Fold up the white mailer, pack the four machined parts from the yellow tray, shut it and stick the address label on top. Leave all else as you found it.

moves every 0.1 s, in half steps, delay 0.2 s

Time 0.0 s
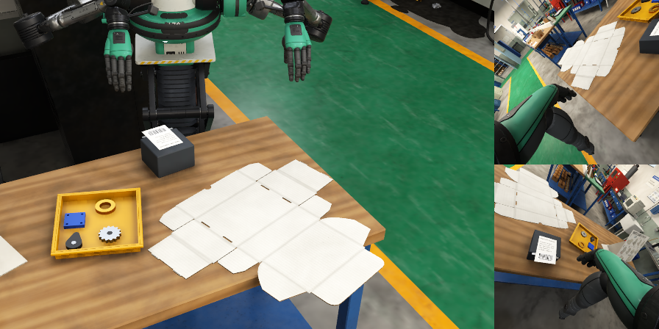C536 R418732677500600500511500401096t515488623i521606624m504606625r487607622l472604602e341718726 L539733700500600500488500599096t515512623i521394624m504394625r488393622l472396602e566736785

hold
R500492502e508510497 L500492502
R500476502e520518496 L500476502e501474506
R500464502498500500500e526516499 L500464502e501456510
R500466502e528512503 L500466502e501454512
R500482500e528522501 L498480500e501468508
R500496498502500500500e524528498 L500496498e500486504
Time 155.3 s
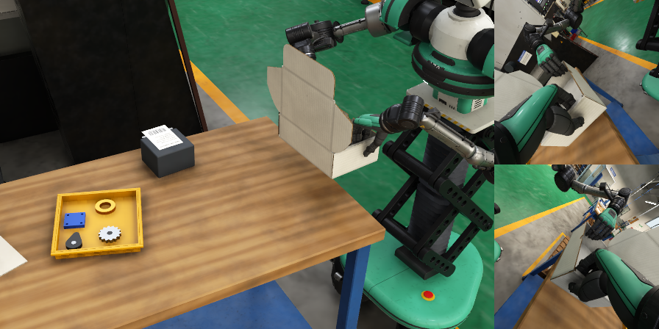C536 R554745659492598480552487416005t515534624i521554625m505554626r488556622l472558609e566734760 L582744607479598504541513410005t515463624i521443625m504444624r487446621l473446609e670742590

B496445532
B496448530
B496452528
Rr500496498l501498499 B496456526
B497461523
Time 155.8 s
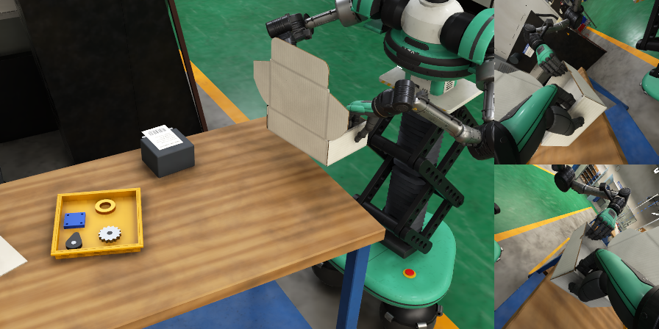C536 R544745672495598479562487423005t515534624i521554625m505554626r488556622l472558609e543734773 L579744624479598502552513416005t515463624i521443625m504444624r488446621l474446609e668742618

B497467519
B498473516
B498479512
B499485508
Ll500501499 B499492504
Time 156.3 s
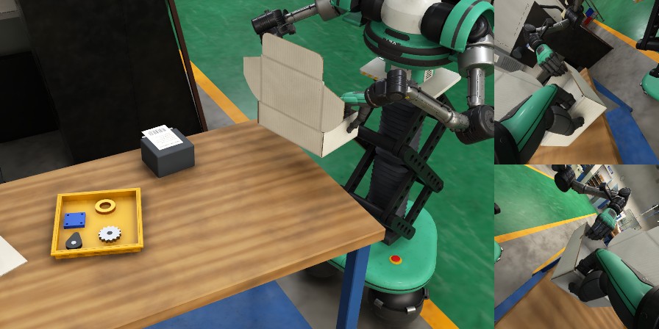C536 R537745680497598479568487428005t515534624i521554625m505554626r487555622l472557609e527734780 L575744634479598500559513420005t515463624i521443625m504444624r488446621l474446609e664742635

B499496503
B498495504
B497490507
Lr500503499l500499500 B495483510
B494476514
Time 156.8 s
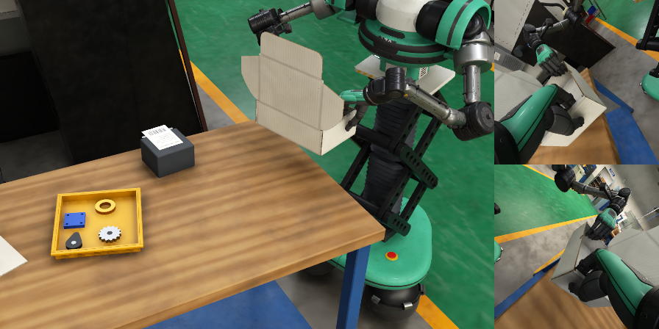C536 R535745681497598479570487430005t515534624i521554625m505554626r487555622l473557609e524734782 L575744636478598500560513421005t515463624i521443625m504444624r488446621l473446609e664742640

B492471517
Ri499493497m500494497l500499500 B491466520
B490462523
B489458526
B488454529
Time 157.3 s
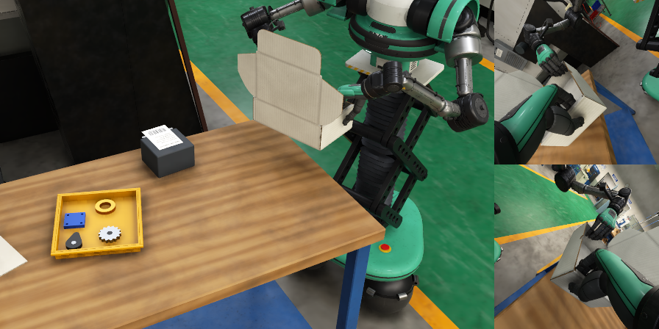C536 R532745687498598479573487433005t515534624i521554625m505554626r487555622l473557609e515734787 L574744644478598499564513424005t515463624i521443625m504444624r488446622l473445609e662742653

B487451530
B486449531
B486447532
B486445534
B486445534
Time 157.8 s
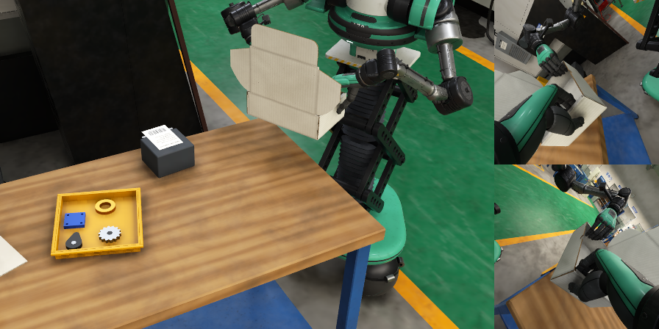C536 R524745699500598479580487442005t515534624i521554625m504554626r487555622l472558609e497734796 L570744661479598496572513432005t515463624i521443625m504444624r488446622l473445609e658742679

B486446534
B486446533
B486448532
B487450531
B488453529
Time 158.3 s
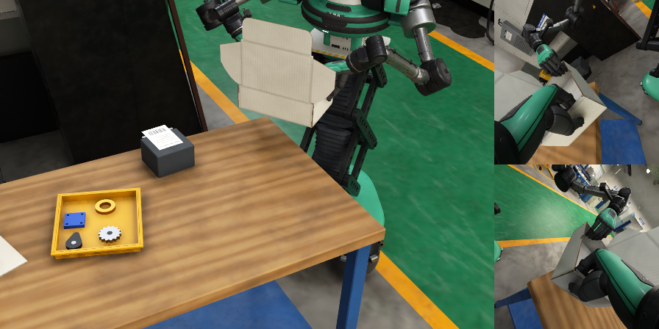C536 R514745710503598479587487453005t515534624i521554625m504554626r487555622l472558609e474734803 L565744679479598493581513442005t515463624i521443625m504444624r488446622l473445609e649742707

B489456527
B489460524
B490465522
B492470519
B493475515
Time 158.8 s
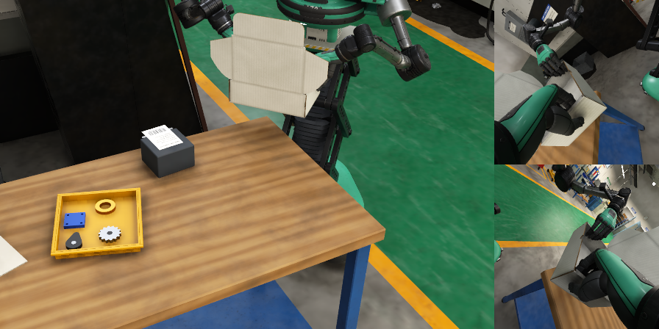C536 R505745718505598479591487461005t515534624i521554625m504554626r487555622l472558609e455734807 L559744692480598491586513450005t515463624i521443625m504444624r488446622l473445609e639742731

R502500496500502500500 B494480512
B496486509
B498492505
B500496502
B501493504
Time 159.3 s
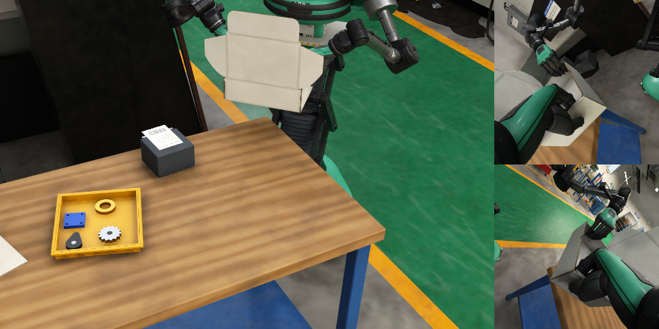C536 R499745723506598479593487467005t515534624i521554625m504554626r487556622l472558609e445734809 L554744700481598490589513456005t515463624i521443625m504444624r488446622l473445609e633742742

B503485509
B504476514
B506467519
R492500503 B508458524
B510451529
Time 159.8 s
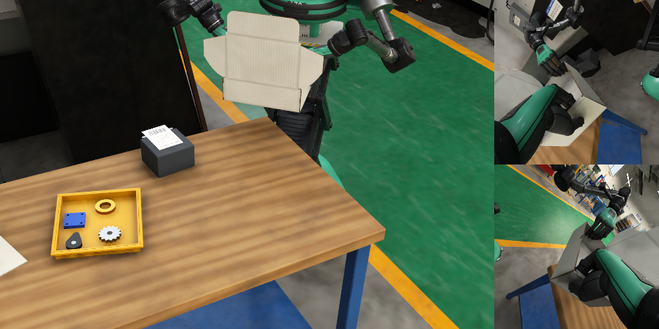C536 R498745722506598480594488469005t515534624i521554625m504554626r487556622l472558609e439734806 L553744701480598490590514458005t515463624i521443625m504444624r488446622l473445609e629742745

Rt500517494i500493498m500493497 B511446533
B513441536
B514437538
B514434539
B514433540
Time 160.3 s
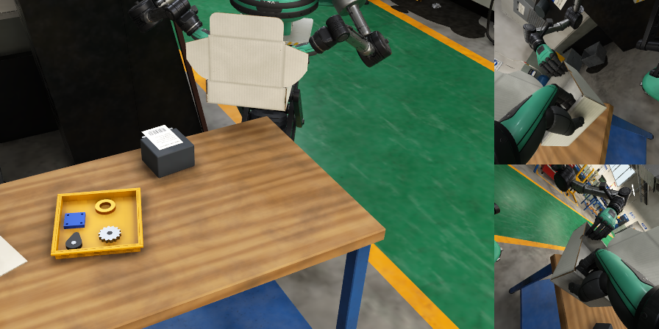C536 R481745718509598481597487480005t515534624i521554626m504554626r487556622l472558609e415734795 L538744703482598487594513469005t515463624i521443625m504444624r488446622l473445609e610742755

B514432540
B514433540
B514435539
B513439537
B512443534
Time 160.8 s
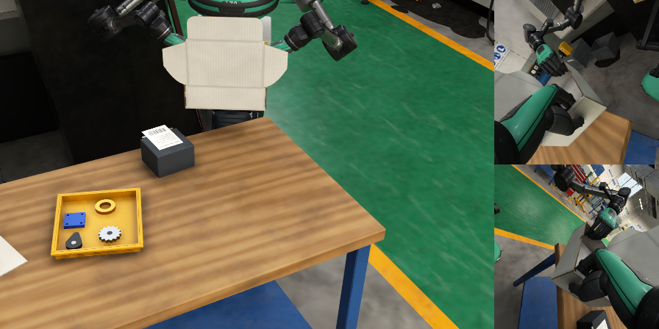C536 R462745710512598482599487493005t515534624i522553626m504554626r487556622l472558609e384734776 L521744703484598485597513482005t515463624i521443625m504444624r488446622l473445609e583742766

B511449530
B509456526
B507463522
R504498502498502500500 Lt499487495m500503498r500504498 B505471518
B504480512
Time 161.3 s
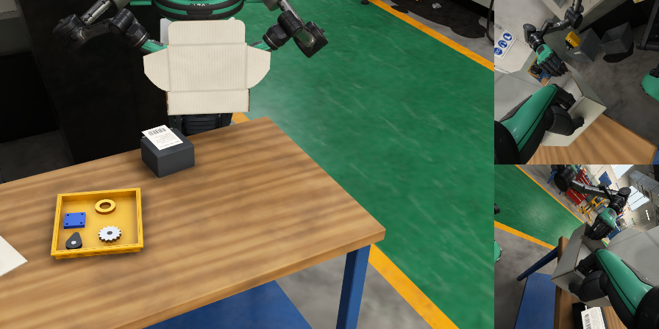C536 R446745700514598484599487506005t515534624i522554626m504554626r487556622l472558609e361734756 L505744701486598483599513494005t515463624i521443625m504444624r488446622l473445609e560742771

B502489507
B501495504
B503492506
B507483512
B511473520
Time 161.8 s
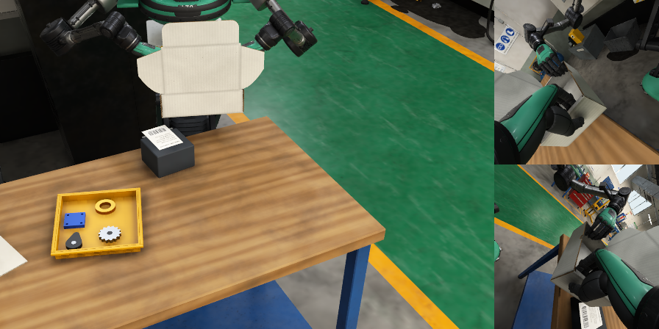C536 R441745696515598484599487511005t515534624i522553626m504554626r487556622l472558609e354734749 L500744700487598483599513499005t515463624i521443625m504444624r487446621l473445609e553742772

B515464527
B519456533
B522450538
B524446542
B526443546
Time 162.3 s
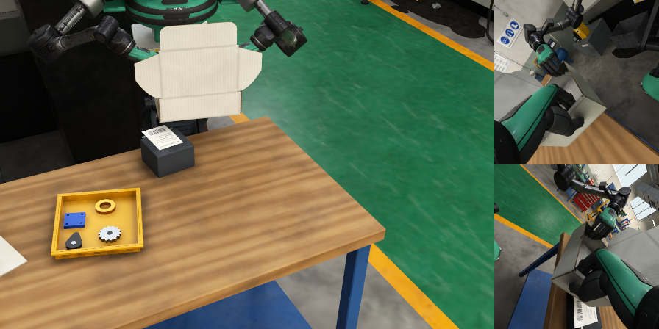C536 R436745687516598485597487519005t515534624i522554626m504554626r487556622l472558609e346734732 L495744695489598481599513508005t515463624i521443625m504444624r487446621l473445609e541742771

B527440548
B527438548
B527438547
B527440546
Rt502517494m500493496 B525444544
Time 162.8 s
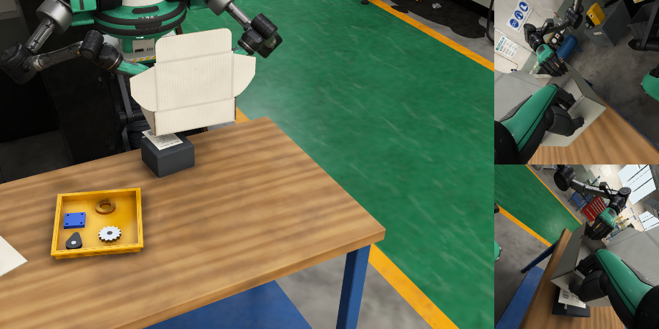C536 R431745666518598488593487535005t515534624i522554626m504554626r487556622l472558609e333734696 L487744685492598480596513524005t515463624i521443625m504444624r487446621l473445609e519742768

B523449540
B520455535
B516462530
B512470524
B509479516
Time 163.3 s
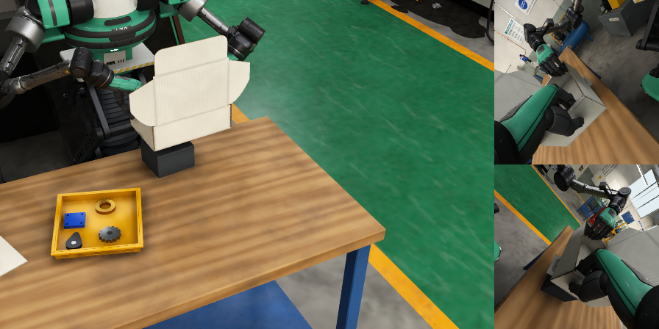C536 R428745647520598491586487548005t515534624i522554626m503554625r487556622l472558609e327734660 L481744674495598479592513538005t515463624i521443625m504444624r487446621l473445609e500742761

B505488509
hold
hold
hold
hold
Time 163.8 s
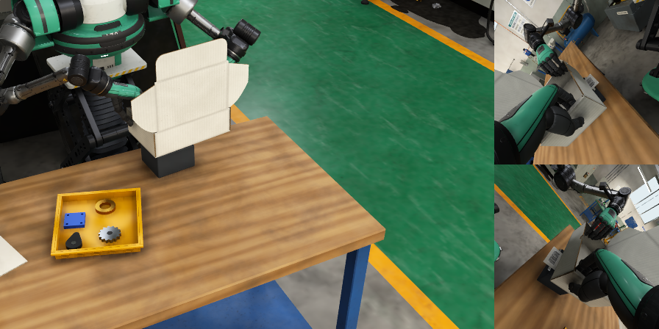C536 R428745639520598492583487554005t515534624i522554626m503554625r487556622l472558609e327734648 L479744669496598479589513544005t515463624i521443625m504444624r487446621l473445609e493742758

hold
R519500470 L519500470
R541498446 L539500446
R550498435 L550500435
R550500435 L550500433
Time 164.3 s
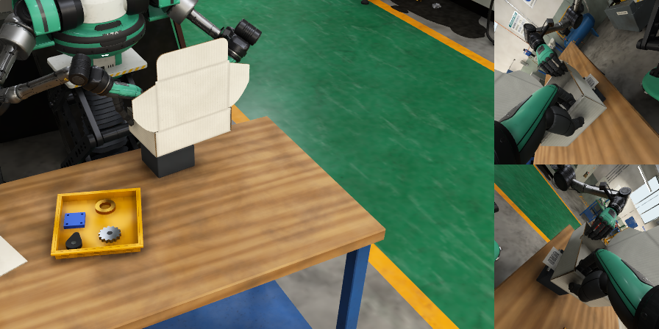C536 R429745638520598492583487554005t515534624i522554626m503554625r487556622l472558609e329734648 L480744668496598479589513544005t515463624i521443625m504444624r487446621l473445609e493741756

R548500435 L546498433
R546500437498500498500 L544502435
R541516444 L540518442
R535536452 L533538452
R523558470 L519558470
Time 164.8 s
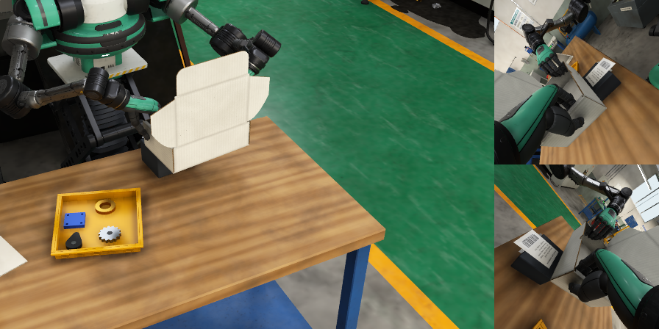C536 R441745621520598493583487554005t515534624i522553626m503554625r487556622l472558609e347730644 L492744652496598479589513544005t515464624i521443625m504444624r487446621l473445609e492731739

R509572489 L507572489m500502500
R500578500 L500580498
R498574502 L498576500
R500556502 L498556500
R500534502 L500534500
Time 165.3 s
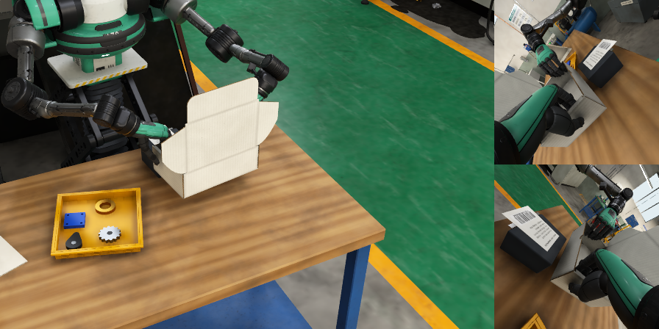C536 R448759613520598492583487555005t515534624i522553626m503554625r487556622l472558609e353734646 L499758643496598479589513544005t515464624i521443625m504444624r487447621l473445609e488731734

R500522500 L500524500
R500520500 L498520502
R500512500 L498512502
Rl499499500
hold
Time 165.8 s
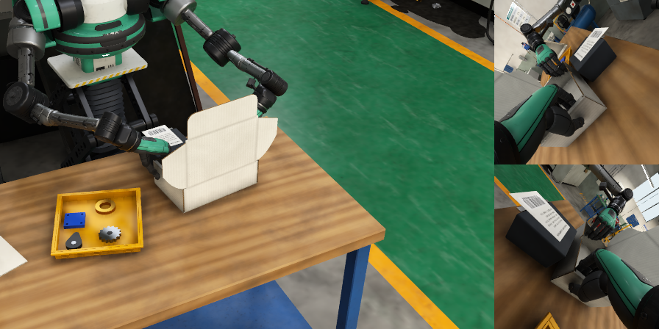C536 R447772613520598492583487555005t515534624i522553626m503554625r487555622l472558609e353738648 L499771643496598479589513544005t515464624i521444625m504444624r487447621l473445609e486734734

hold
R500500500t501509498i499497499m501497499r500498499 Lt499493498i500505498m500501499r500501499
Rt501500500i500499500m500499500r500499500l501500500 Lt500499500i500501500m500501500r500500501
Rt500499500i500501500m500501500r500501500l500501500 Lt500501500i500499500m500499500r500499500l500499500
Rt500499500i500502500m500502500r500502500l500502500 L500500500t500502500i500498500m500498500r500498500l500498500
Rt500499500i500503500m500503500r500503500l500503500 Lt500502500i500498500m500497500r500497499l500497500
Rt500498500i500503500m500503500r500503500l500504500 Lt500503500i500497500m500497500r500497500l500496500
Rt500492500i500511500m500510500r500509500l500509500 Lt500508500i500492500m500491501r500488500l500492500
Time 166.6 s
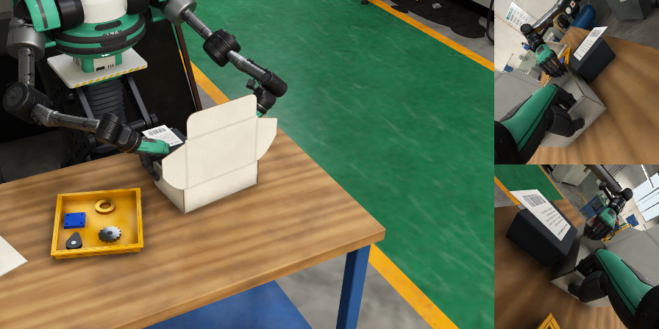C536 R448773613521598492583487555008t515531625i521554626m503556626r487557622l472559609e353738648 L499771643496598478589513544008t515466625i521442625m504443624r487446621l473444609e486734734

Rt500487500i500516500m500514500r500513500l499512500 Lt500512500i500486500m500486501r500487501l499485501
Rt500488500i500516500m500515500r501510500l499513500 Lt500511500m500487501r501489500l500488501
Rt500494500r500509500l501509500 Li500492500r500490500l500489500
Rt500499500m501504500 Lm500496500l500494499
Rr500504500
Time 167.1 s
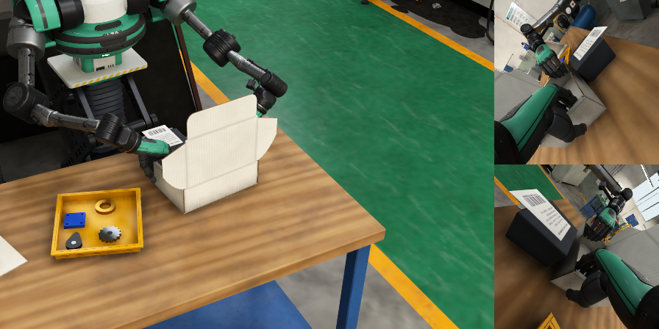C536 R447773613521598492583487554038t515519625i521572626m503572626r488570622l471574610e352738648 L499772643496598478589513544035t515478625i521428625m504428625r487431621l473428610e486734734

hold
hold
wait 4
R502486498500498500500 L498484500500498500500
R505462491502494500500 L496458500500494500500
R507442485502492500500 L498440502500488500500
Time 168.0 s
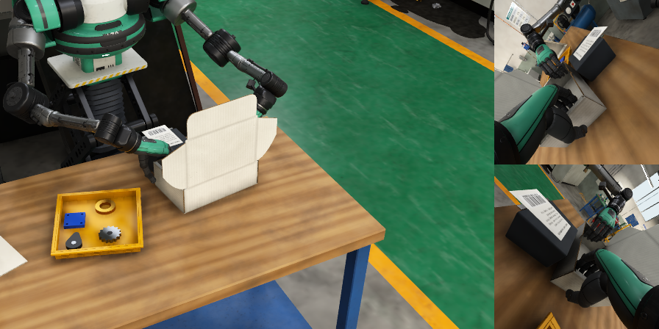C536 R447773613521598492583487555040t515519625i521574626m504574626r488575622l473576610e352738648 L499771643496598479589513544039t515480625i521426625m504426625r487425621l472423609e486734734

R506438483e521460484 L501436506500482502500
R496444482504504500500 L507444511500476504500
R480452480508518497500 L514456519501472506500
R472464481508528497500 L519468524499468508500
R468476483508532497500 L519478528499464510500e517518551
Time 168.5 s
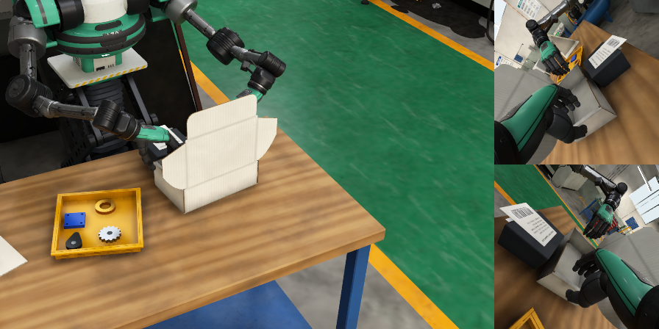C536 R448760609521598494581486556040t515519625i521574626m504574626r488575622l473576610e356730645 L499758644498598478582514556039t515480625i521426625m504426625r487425621l472423609e489734739

R467486487510534495500 L521484528499464510500e515518551
R467488487510534495500 L523488528499466510500
R467492487510534497500 L523492528499466510500
R467492487508534497500 L525492528499466510500
R465494487508534497500 L523492528501466510500
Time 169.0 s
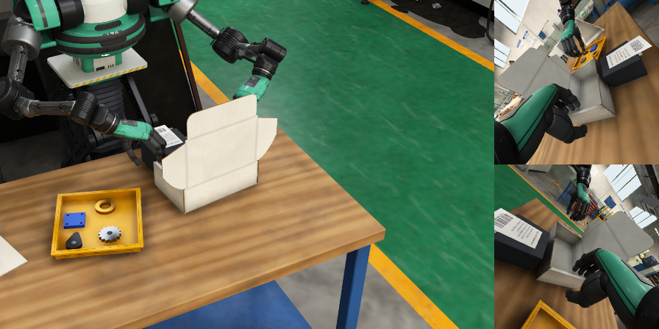C536 R439753604523597496594478526040t515519625i521574626m504574626r488575622l473576610e344733645 L505752652497597477556521580039t515480625i521426625m504426625r487425621l472423609e493739751

R465492487510534497500 L523492530501466508500
R467492487510532497500 L523492530499466508500
R467492487508532497500 L523494528499466510500
R475494492506526497500 L518494520501474508500
R488498497504512498500 L509496511500488504500
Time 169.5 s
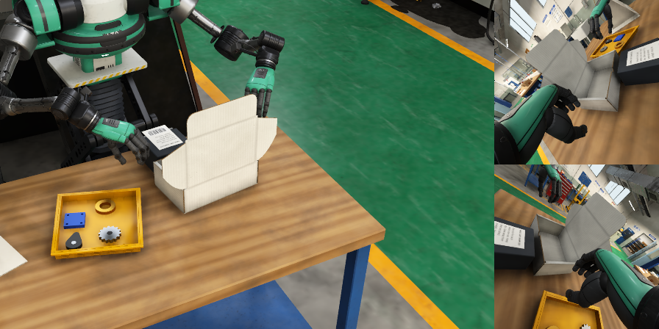C536 R431751601525597496597475496040t515519625i521574626m504574626r488575622l473576610e331734647 L511750659496597475528525593039t515480625i521426625m504426625r487425621l472423609e494743764

hold
R500502498500500500500
hold
Rt500499500i499501500
Rt500493501i498509501m500491495r500494498l500499499
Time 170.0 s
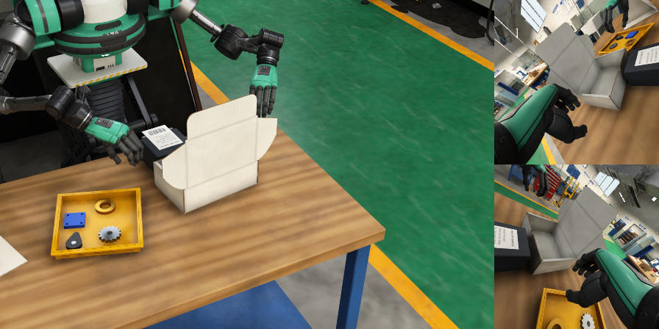C536 R428751600526596496595474484040t515519625i521574626m504574626r488575622l473576610e326734649 L513749662495597475516526595039t515480625i521426625m504426625r487425621l472423609e494744767

Rt500482501i496520501m501474477r500480487l502485496
Rt500473499i495527498m501473462r502468468l505468482
Rt500475497i497522497m500481459r502472453l506464461
Ri496514496m500493472r502485462l504479456
Rm501498490l502493472
Rm501499494l500500490
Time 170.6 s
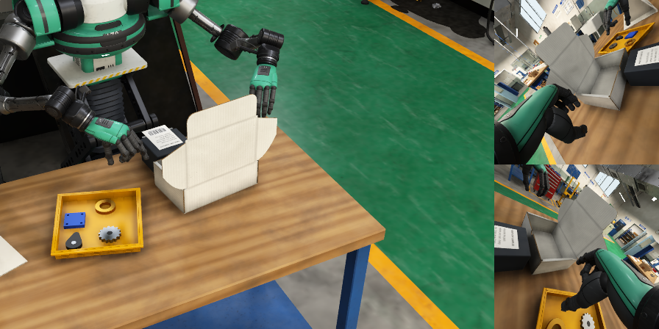C536 R428751600526597496595474484064t515494625i517601625m505545589r489543591l478545591e326735649 L513749662495597475516526595039t515480625i521426625m504426625r487425621l472423609e494744767

Rr500500498l501500498
Rr500500498l500500498
Rm500500499r500500498
Rr500500498l500500498
hold
Rl500501499
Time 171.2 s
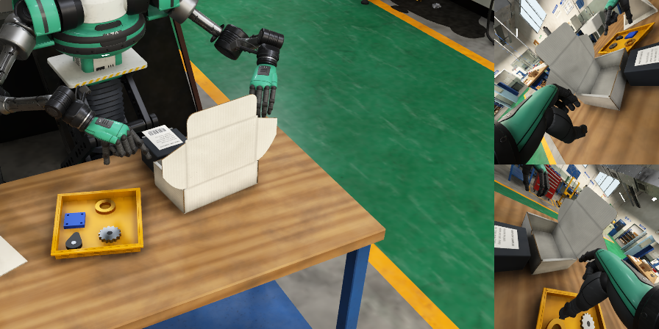C536 R428751600526597496595474484072t515488623i515606623m506543574r490539568l479538561e326735649 L513749662495597475516526595039t515480625i521426625m504426625r487425621l472423609e494744767

Rr500501499l500501499
hold
Rr500501499
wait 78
R487500489502516504500t500507502i500494502
R474502480505530506500t500513502i500486502
R468502477507534505500t500516501i500483502
R467502475507534505500t500512500
R469502475505536506500t500510501i500489501m500500499r500500498l500500499
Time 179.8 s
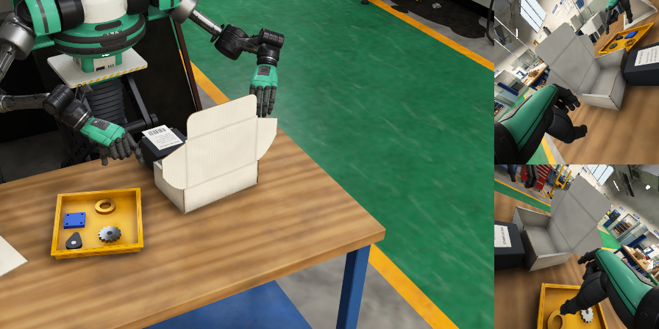C536 R424751597523597495593477470058t515496625i515596625m506543574r490540567l479539560e324734649 L513749662495597475516526595039t515480625i521426625m504426625r487425621l472423609e494744767

R470504477505536506500t500501500i500499500m500501500r500500499l501500500
R470504477507534505500t500501500
R469502475507534507500t500499499m500500501r500500501
R469502475505536508500
R469502475505536506500
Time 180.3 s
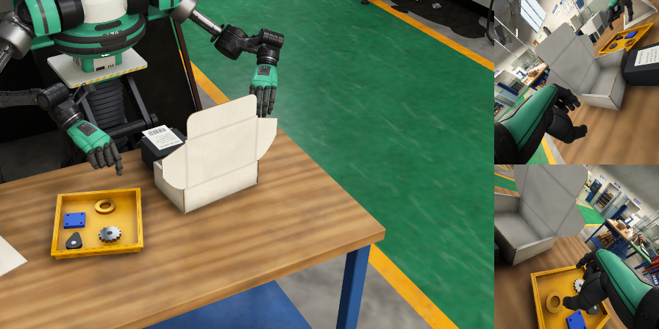C536 R415752590516599494579484441045t515506625i515588626m506544574r490540566l479539559e319732650 L513749662495597475516526595039t515480625i521426625m504426625r487425621l472423609e494744767

R469502475505534506500
R469502475505534508500e500490496
R470504477505534508500
R469502475507536505500
R469504475507536505500
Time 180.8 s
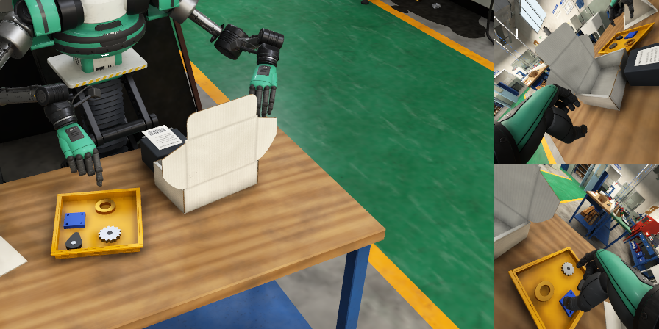C536 R406753584508600495556491417045t515506624i515588626m506544575r490540566l479539560e319730649 L513749662495597475516526595039t515480625i521426625m504426625r487425621l472423609e494744767

R469506475505534506500
R469510475505534508500
R470520477505534508500
R478548482505526506500
R485568487502516504500
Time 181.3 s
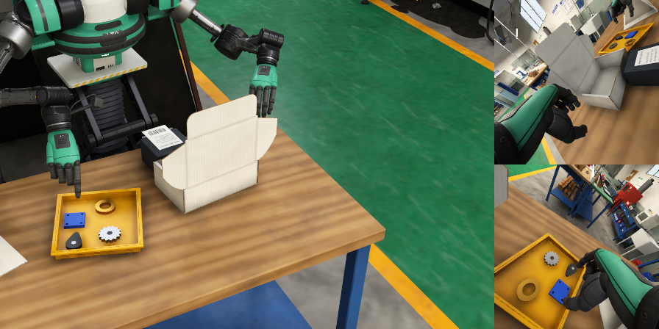C536 R398754577503600498529497404045t515506624i515588626m506544575r490540566l479539560e322730648 L513749662495597475516526595039t515480625i521426625m504426625r487425621l472423609e494744767

R491550495502508502500
hold
R500500500
hold
R500504502
R496522502500504500500
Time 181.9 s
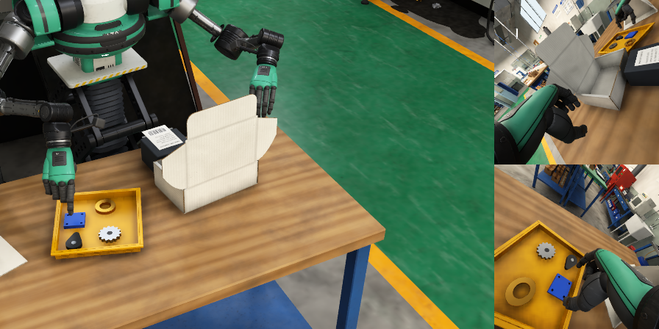C536 R395765575500600501515501401045t515506624i515588626m506544575r490540566l479539560e323733649 L513749662495597475516526595039t515480625i521426625m504426625r487425621l472423609e494744767

R492544505500506500500
R494554505500504500500
R498552502
R500540500498502500500
R500530500
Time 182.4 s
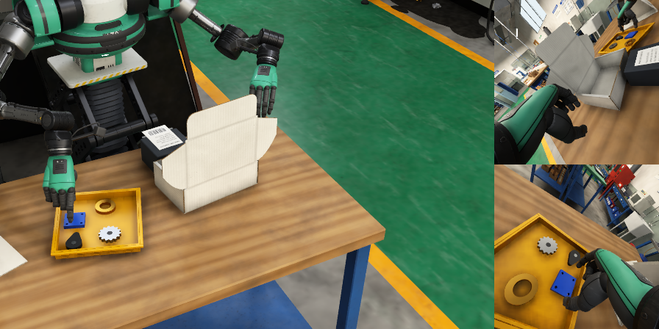C536 R394773575500600501512501401045t515506624i515588626m506544575r490540566l479539560e322735650 L513749662495597475516526595039t515480625i521426625m504426625r487425621l472423609e494744767

R500524500
R498522500
R498512500
R498512502
hold
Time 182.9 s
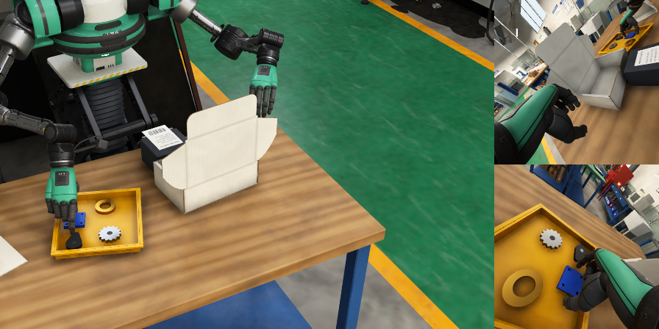C536 R394781575500600499512499401045t515506624i515588625m506544575r490540566l479539560e323738652 L513749662495597475516526595039t515480625i521426625m504426625r487425621l472423609e494744767

hold
R498506500t500506500i500495500
R498502500t500512500i500489500
Rt500513500i500488500
Rt500511500i500488500
Rt500498500i500495500
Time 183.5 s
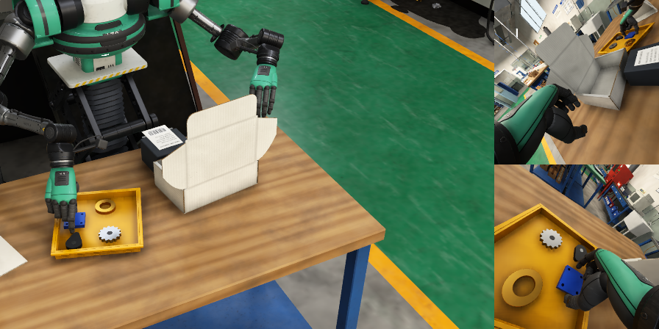C536 R394781575500600500512500401036t515512624i515584625m506544575r490540566l479539560e323738652 L513749662495597475516526595039t515480625i521426625m504426625r487425621l472423609e494744767

Rt501504500i501494500m500500498r500500499l500500499
Rt501511498i502488498m500500497r500500497l500500497
R500502502t501517497i502484497m500500497
R500492502m500500497r500500497
R500474500t501518497i501482497m500500497r500500497l501500497e495486492
R500436498m500500497r500500497
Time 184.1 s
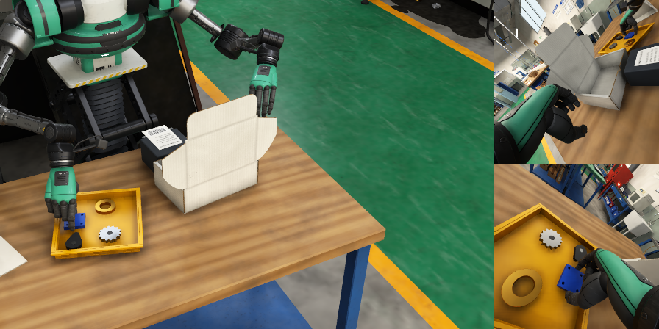C536 R394781575500600500511500401029t515517624i515579625m506544572r490540564l479539557e323738652 L513749662495597475516526595039t515480625i521426625m504426625r487425621l472423609e494744767

R500404502m500500497r500500497
R507390507502498500500m500500497r500500497l500500498
R518398514502496500500
R543430532500492500500m500500497r500501497l500501498
R569464551500488500500
